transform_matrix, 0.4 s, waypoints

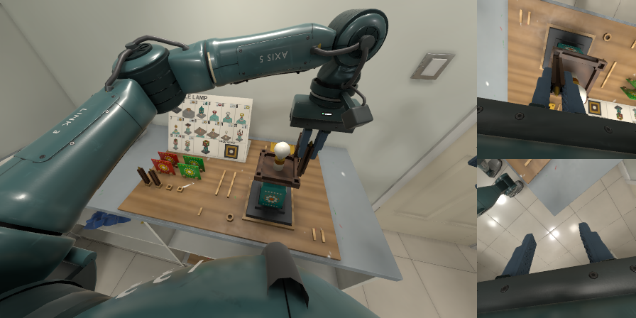R 379 -361 364, 0 1 -100, 88 -47 0, 63. L 415 -81 330, 0 0 -100, 1 100 0, 15. Base. Head 12 43. Camera 110 17 567, 72 15 -68, 21 -98 0
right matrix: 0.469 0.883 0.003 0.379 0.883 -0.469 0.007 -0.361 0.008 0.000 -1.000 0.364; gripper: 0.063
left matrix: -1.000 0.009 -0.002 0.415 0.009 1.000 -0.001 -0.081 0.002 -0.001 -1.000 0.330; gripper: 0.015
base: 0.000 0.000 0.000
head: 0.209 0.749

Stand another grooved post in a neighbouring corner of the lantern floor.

right matrix: 0.469 0.883 0.003 0.379 0.883 -0.469 0.007 -0.361 0.008 -0.001 -1.000 0.364
left matrix: -1.000 0.009 0.000 0.417 0.009 1.000 -0.005 -0.082 0.000 -0.005 -1.000 0.324; gripper: 0.000
